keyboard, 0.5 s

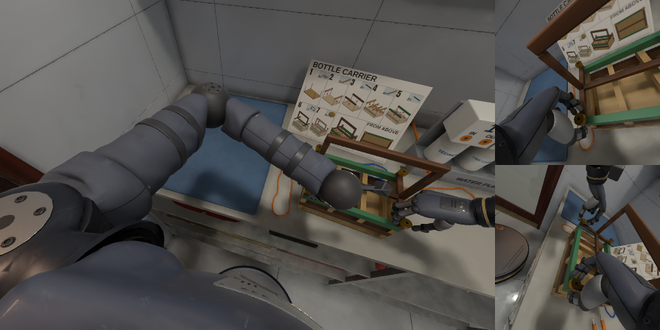R 427 507 164, -1 100 0, -82 -1 57, 30, tips 15 24 124, 24 70 126, 6 69 125, -10 40 66, -21 39 60. L 185 506 265, 0 100 0, -2 0 -100, 30, tips 15 -24 124, 24 -69 125, 6 -69 125, -10 -40 66, -21 -39 59. Base. Head 25 55. Camera 643, 0 82 57, 100 0 0

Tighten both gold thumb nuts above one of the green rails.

R> d1 w1 x10 thumb 0 5 0 index 0 -6 0 middle 0 -5 0 L> a1 x9 thumb 0 -5 0 index 0 5 0 middle 1 3 0
